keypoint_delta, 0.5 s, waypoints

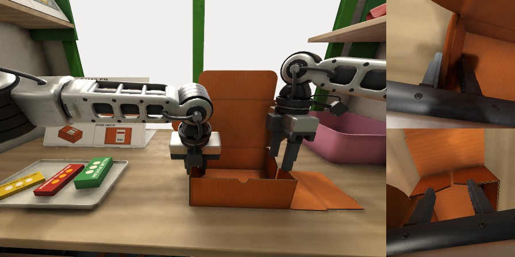R 217 205 329, 0 100 0, -1 0 -100, 52. L 8 252 347, 3 94 35, 100 -2 -4, 28. Base. Head 6 21. Camera 292, 0 36 93, 100 0 0

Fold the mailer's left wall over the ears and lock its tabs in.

R500511502501501490501497499 L492519492483492522513491520 B500500500
